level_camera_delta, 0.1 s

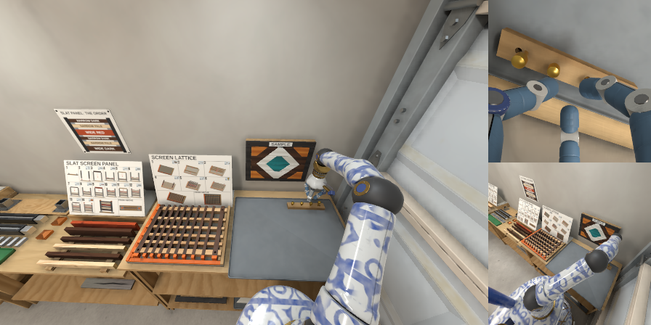R 348 647 574, 0 100 0, -99 0 13, 22, tips 0 -20 147, 16 9 147, -16 9 146. Base. Camera 748, 0 60 80, 100 0 0

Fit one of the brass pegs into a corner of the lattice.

R546517504500502500506t500499500i502501500m498501500 B500500500
